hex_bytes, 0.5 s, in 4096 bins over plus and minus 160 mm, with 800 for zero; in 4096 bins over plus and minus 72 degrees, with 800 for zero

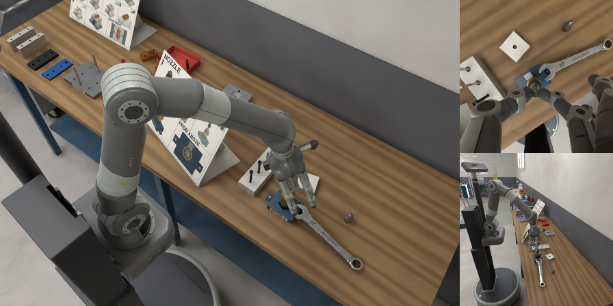R 202 1059 651, 26 97 3, 28 -5 -96, 7, tips 0 -18 175, 30 94 176, 0 12 178, -30 94 176. Base. Camera 1237, 1 81 58, 100 -1 0

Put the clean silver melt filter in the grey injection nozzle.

7E580786780A7F7804FFF800800800800800800800800800800800800800800800
